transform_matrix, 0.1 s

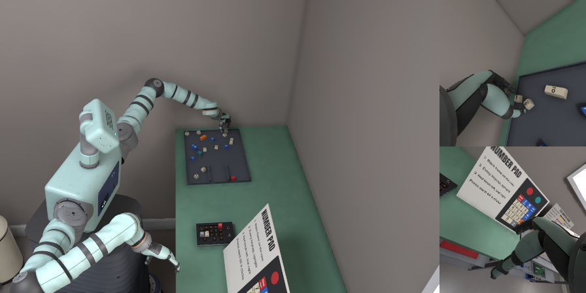R 420 -281 224, 0 0 -100, 100 0 0, 81, tips 13 -10 103, 18 89 104, 3 90 105. L 431 699 54, 3 5 -100, -50 -87 -6, 21, tips 13 -16 104, 13 -63 105, 6 -36 62. Camera 723 -985 1331, -14 76 -63, 98 21 3
right matrix: 0.000 1.000 -0.003 0.420 1.000 0.000 -0.001 -0.281 -0.001 -0.003 -1.000 0.224; gripper: 0.081; thumb: 0.013 -0.010 0.103; index: 0.018 0.089 0.104; middle: 0.003 0.090 0.105
left matrix: 0.868 -0.495 0.026 0.431 -0.496 -0.867 0.050 0.699 -0.002 -0.056 -0.998 0.054; gripper: 0.021; thumb: 0.013 -0.016 0.104; index: 0.013 -0.063 0.105; middle: 0.006 -0.036 0.062

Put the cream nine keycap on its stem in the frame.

right matrix: 0.001 1.000 -0.003 0.420 1.000 -0.001 0.000 -0.281 0.000 -0.003 -1.000 0.224
left matrix: 0.858 -0.513 0.030 0.432 -0.514 -0.856 0.049 0.700 0.001 -0.057 -0.998 0.054
